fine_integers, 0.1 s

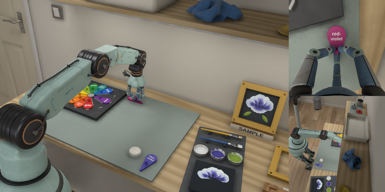R 693 15 32, 5 3 -100, 73 -68 2, 8, tips 0 -12 146, 10 6 146, -11 6 145. Base. Camera -472 -698 912, 73 42 -54, 50 -86 1
69336,1524,3217,-28749,-12442,-939,835,0,-1225,14578,1039,599,14574,-1055,629,14542,0,0,0

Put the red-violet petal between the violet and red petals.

69336,1523,3917,-28749,-12442,-941,0,0,-667,14279,101,19,14012,-208,62,14083,-20,17,0
